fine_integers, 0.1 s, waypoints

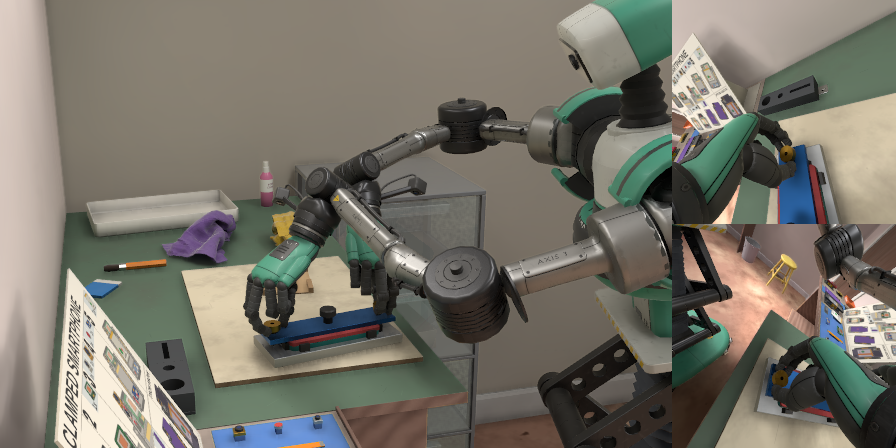R 436 -69 63, 0 0 -100, -23 97 0, 20, tips 16 29 124, 24 64 126, 6 64 125, -10 40 64, -21 39 58. L 602 14 64, 0 0 -100, -73 -69 0, 22, tips 15 -29 124, 24 -66 126, 7 -66 126, -9 -40 66, -21 -39 60. Base. Camera 466 1238 599, 3 -96 -29, -100 -3 0
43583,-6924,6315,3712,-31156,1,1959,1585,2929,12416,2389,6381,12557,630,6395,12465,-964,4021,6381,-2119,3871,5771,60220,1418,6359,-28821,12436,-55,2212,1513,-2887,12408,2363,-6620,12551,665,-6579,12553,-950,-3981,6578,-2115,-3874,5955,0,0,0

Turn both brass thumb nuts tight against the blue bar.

43566,-6946,6291,3156,-31245,51,459,1635,4572,11916,2245,5438,12307,587,5721,12236,-964,4020,6093,-2023,3971,5483,60236,1468,6350,-28595,12947,-32,576,1617,-3949,12103,2258,-6019,12399,563,-5779,12300,-950,-4028,6332,-2065,-3874,5709,1,13,9
